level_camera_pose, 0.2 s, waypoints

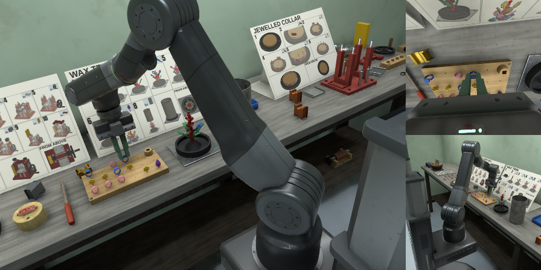R -301 531 751, 8 99 -15, 87 1 50, 11. Base. Camera 584, -6 54 84, 99 10 0
R425633438508599485587501550011 B500500500

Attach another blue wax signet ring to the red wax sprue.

R425629438508599485587500550000
